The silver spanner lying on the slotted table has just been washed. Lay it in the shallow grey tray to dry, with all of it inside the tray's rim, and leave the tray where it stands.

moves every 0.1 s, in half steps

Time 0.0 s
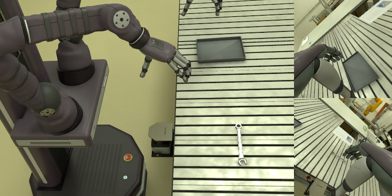C545 R487695467500600500600500492114t515476637i521609641m504609641r487610636l472611618e370638444 L526713573500600500400500508114t515524637i521391641m504391640r487390636l472389618e411638598

R497498501 L497498501
Rm500498500
Ri498500500m500476498r500488501l500497502
Ri496500500m501443479r501451491l498472508
Ri495500500m502434452r502429464l501433494
Ri496500500m502457447r504442438l505425459
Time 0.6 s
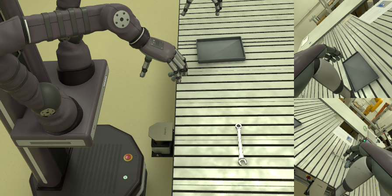C545 R487695468499600500600500492090t515475637i517609641m505551617r489558624l471575626e371638444 L526713574500600500400500508114t515524637i521391641m504391640r487390636l472389618e411638598

Rm502484464r502473452l506456439
hold
Rm500499495r501499492l501503482
Rt500501500i500499500r500501494l501501495
R507506495t500511502i500488500 L496496507
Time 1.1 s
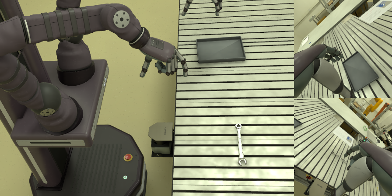C545 R487695467500600500600500492082t515475637i515609641m506535580r491532572l477531564e371638444 L526713574500600500400500508114t515524637i521391641m504391640r487390636l472389618e411638598

R523514489t500514502i500488500 L492494521
R546530480499500497500t500515502i500488500 L487490538
R566542475i500488500 L481486555
R582554470500502496500i500488499 L477482569
R594562464i500488494 L476480580
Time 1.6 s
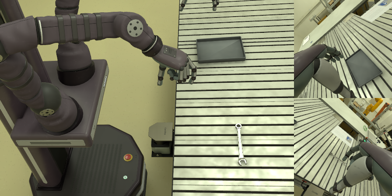C545 R498702464500600499600500492053t515494642i515588640m506535580r491532571l477531563e380637446 L523711582500600500400500508114t515524637i521391641m504391640r487390636l472389618e407638600

R598568462500502496500t500504498i500488486 L474480583
R598572460t500508496i500488484 L475478586
R598576462500500496500t500511490i500489489 L473480580
R598578462501500494500t499511485i500489496 L476480575
R595582463499502493500t499510486i500494500 L479484563
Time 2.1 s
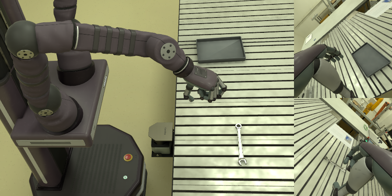C545 R519718456502600500600498491031t515506630i515568623m506535580r491532571l477531563e402638449 L518707599500600500400500508114t515524637i521391641m504391640r487390636l472389618e401638602

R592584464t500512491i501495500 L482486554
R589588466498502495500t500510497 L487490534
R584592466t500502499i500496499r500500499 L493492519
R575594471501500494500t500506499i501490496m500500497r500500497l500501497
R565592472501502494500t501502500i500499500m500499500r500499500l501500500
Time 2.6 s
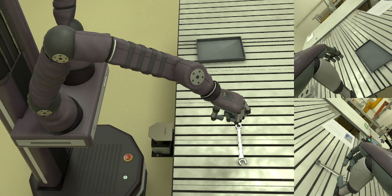C545 R539738449504600499599496490015t515517622i516560622m506535579r491532569l477532562e424647451 L516705607500600500400500508114t515524637i521391641m504391640r487390636l472389618e399638603

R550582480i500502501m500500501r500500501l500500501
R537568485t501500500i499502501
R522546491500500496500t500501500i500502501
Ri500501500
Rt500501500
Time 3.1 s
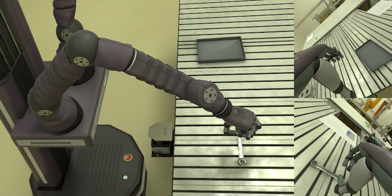C545 R547751446507600500599493490013t516521622i516562623m506535580r491532570l477532563e435653454 L516705607500600500400500508114t515524637i521391641m504391640r487390636l472389618e399638603

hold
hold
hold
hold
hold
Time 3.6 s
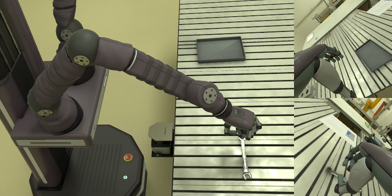C545 R547752446507600499599493490012t516521622i516562623m506535580r491532570l477532563e435653455 L516705607500600500400500508114t515524637i521391641m504391640r487390636l472389618e399638603

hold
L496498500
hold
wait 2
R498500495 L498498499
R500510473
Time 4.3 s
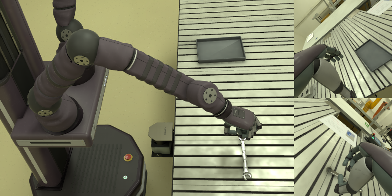C545 R547752446507600499599493490012t516521622i516562623m506535580r491532570l477532563e435653455 L516705607500600500400500508114t515524637i521391641m504391640r487390636l472389618e399638603

R502524447
R501536427500498500500
R502540425
R501544445
R501546471
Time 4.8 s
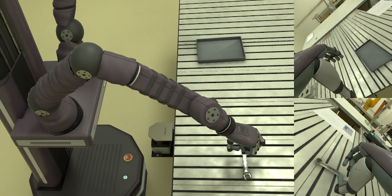C545 R548759433507600499599493491012t516521622i516562623m506535580r491532570l477532563e438659446 L516705607500600500400500508114t515524637i521391641m504391640r487390636l472389618e399638603

R499540493
R499530497
R497520501
R498512499
hold
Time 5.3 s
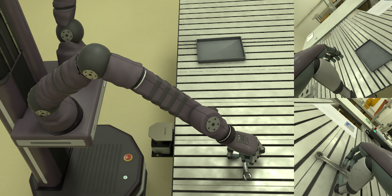C545 R548766432507600500599493491012t516521622i516562623m506535580r491532570l477532563e441661449 L516705607500600500400500508114t515524637i521391641m504391640r487390636l472389618e399638603

hold
hold
Rt500505500i500495500
hold
Ri500495500
Ri501495500
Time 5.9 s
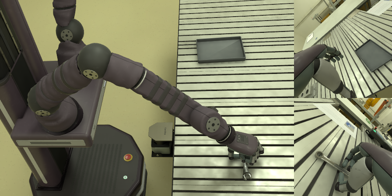C545 R548766432507600500599493491005t516526621i516558623m506535579r491532570l477532563e442661449 L516705607500600500400500508114t515524637i521391641m504391640r487390636l472389618e399638603

Ri501495500
Rt501502500i501495500
Rt501503500i500495500
Rt501504500i500495500
Rt500499500i500499499
Rt500501499i501497497m500500499r500500499l500500499
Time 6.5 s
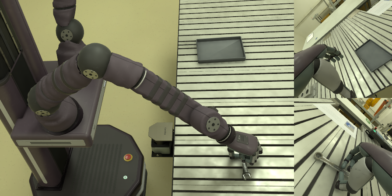C545 R548766432507600500599493491001t516528622i517553623m506535579r491532570l477532563e442661449 L516705607500600500400500508114t515524637i521391641m504391640r487390636l472389618e399638603

Rt500503499i501496497m500500496r500500496l500500497
hold
Rm500500496r500500496l500501497
Rm500500496r500501496l500501497
R500496500m500500496l500501497
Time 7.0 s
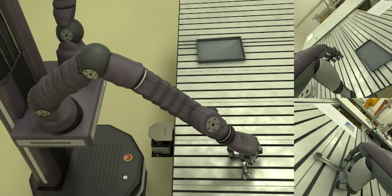C545 R548766432507600500599493491000t516529621i517553623m507535573r491533564l477533558e441661449 L516705607500600500400500508114t515524637i521391641m504391641r487390636l472389618e399638603

R500490500m500500496r500501497l500501497
R498482499m500501497r500501497l500501497
R497476501
R497468501m500501498r500501498l500501498
R497460501
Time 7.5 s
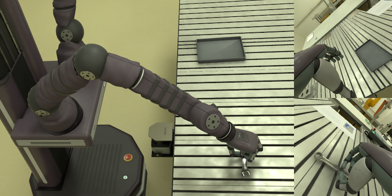C545 R548763432507600500599493491000t517529622i517553623m507536569r491534560l477534554e440660447 L516705607500600500400500508114t515524637i521391641m504391640r487390636l472389618e399638603

R498462499
hold
hold
hold
hold
R498490517500496500500
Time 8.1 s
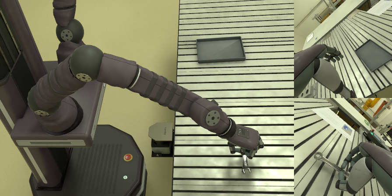C545 R548758432507600500599493491000t517529622i517553623m507536568r491535560l477534554e437659445 L516705607500600500400500508114t515524637i521391641m504391641r487390636l472389618e399638603

R497484537500492500500
R498478562500486500500
R498476584500482500500
R498476606500478500500
R497478622500474500500e496490516
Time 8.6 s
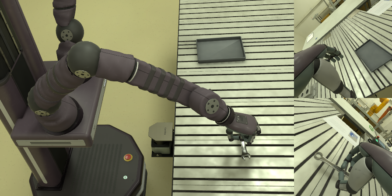C545 R548754445507600500600493501000t517529622i517553623m507536568r491535560l477534554e436656447 L516705607500600500400500508114t515524637i521391641m504391640r487390636l472389618e399638603

R497482631500472500500e501494516
R499484631500472500500e504498518
R498488633500472500500e510500521
R497490635500472500500
R497492635500472500500
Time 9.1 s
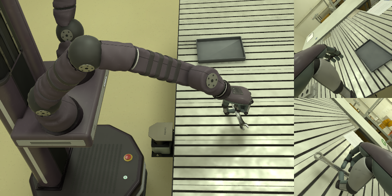C545 R548751474507600501597493521000t517529622i517553623m507536568r491535560l477534554e436655451 L516705607500600500400500508114t515524637i521391641m504391640r487390636l472389618e399638603

R496492632500472500500
R498492633502472501500
R498494633502472501500
R498494633501472498500
R498496633501470498500
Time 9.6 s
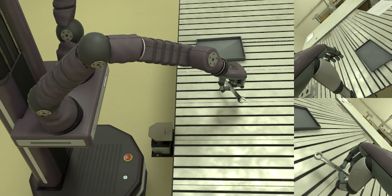C545 R547750503506600503591493541000t517529622i517553623m507536568r491535560l477534554e442658457 L516705607500600500400500508114t515524637i521391641m504391640r487390636l472389618e399638603

R496496632501470498500
R498498633500472500500
R496500632500472500500
R498502633500472500500e546546537
R498502633501472498500e547552539
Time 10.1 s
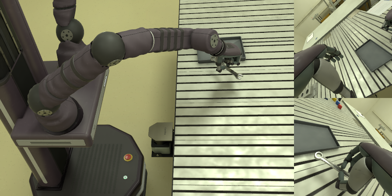C545 R547751532505600504580493560000t517529622i517553623m507536568r491535560l477534554e450665465 L516705607500600500400500508114t515524637i521391641m504391640r487390636l472389618e399638603

R499504631501472498500e546556546
R496504632503472499500
R497506631502472501500
R497510622500474500500
R498514611501476498500
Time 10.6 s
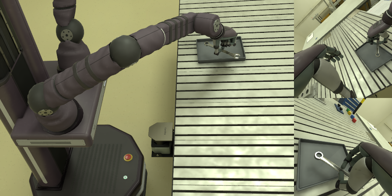C545 R546752560504600505566493575000t517529622i517553623m507536568r491535560l477534554e459678477 L516705607500600500400500508114t515524637i521391641m504391640r487390636l472389618e399637603

R498520593501480498500
R497524572501482498500
R498534544
R499540520t499503498i500496499r500501499
R500540504
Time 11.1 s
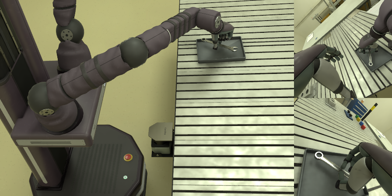C545 R546759575504600506557493582000t517529622i517553623m507536568r491535560l477534554e463688487 L516705607500600500400500508114t515524637i521391641m504391640r487390636l472389618e399637603

R498532499
R496524498
R496514498
hold
hold
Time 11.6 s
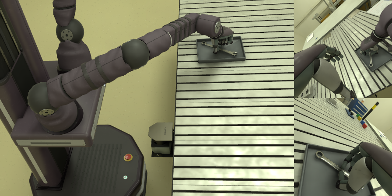C545 R546764575504600506557493582000t516530621i517553624m507536568r491536559l477534554e464690488 L516705607500600500400500508114t515524637i521391641m504391640r487390636l472389618e399637603

hold
Rt500501499i501498499
Rt500501500i500500501
R498500499t500498500i500502500
Rt499495501i499505500
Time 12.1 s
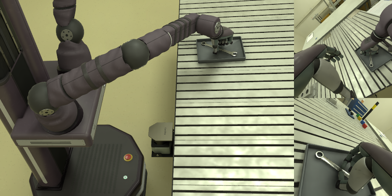C545 R546764575504600506557493582001t516529622i517553624m507536568r491536559l477534554e464690488 L516705607500600500400500508114t515524637i521391641m504391640r487390636l472389618e399637603

Rt498489499i498513499m500499503r500499503l500499502
Rt499490501m500499507r500498506l500498505
Rt500495499m500500508r500498507l500499506
Rt501499500i500501500m500500507r500498506l500499506
R499490497m500500505r500499505
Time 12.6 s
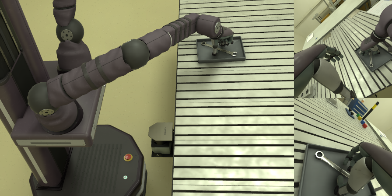C545 R546765575504600506557493582018t515518621i515566623m507535577r491533566l477533560e464690488 L516705607500600500400500508114t515524637i521391641m504391640r487390636l472389618e399637603

R499478497r500499503
R497454496l500499501
R493430496r500500501
R484406492e488464483
R471392486e480450472
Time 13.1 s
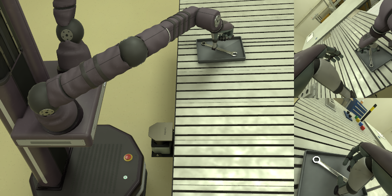C545 R545754575504600506557493582017t516518621i515565623m507535580r491532570l477531562e462685487 L516705607500600500400500508114t515524637i521391641m504391640r487390636l472389618e399637603

R461394476e474440462
R451406469e468432457
R450428470
R455450473
R467470481
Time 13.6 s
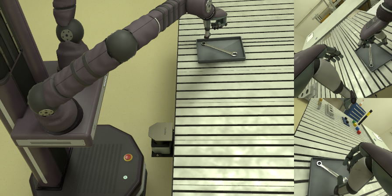C545 R537736569505600506557492582017t516518621i515565623m507535580r491533570l477531562e456672478 L516705607500600500400500508114t515524637i521391641m504391640r487390636l472389618e399638603

hold
hold
hold
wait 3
R497498496
hold
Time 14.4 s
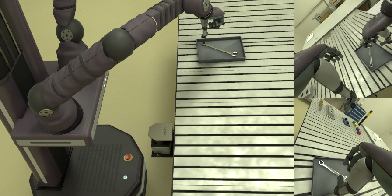C545 R535735568504600506557493582017t516518621i515565623m507535580r491533570l477531562e454670476 L516705607500600500400500508114t515524637i521391641m504391641r487390636l472389618e399638603

hold
hold
hold
hold
hold
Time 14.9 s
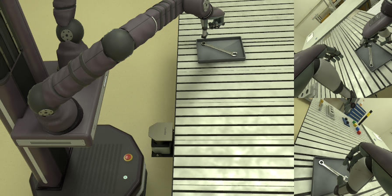C545 R535735568504600506557493582017t516518621i515565623m507535580r491533570l477531562e454670476 L516705607500600500400500508114t515524637i521391641m504391640r487390636l472389618e399638603

hold
hold
hold
hold
hold
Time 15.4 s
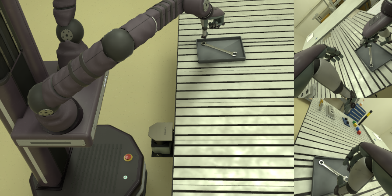C545 R535735568504600506557493582017t516518621i515565623m507535580r491533570l477531562e454670476 L516705607500600500400500508114t515524637i521391641m504391640r487390636l472389618e399638603

done
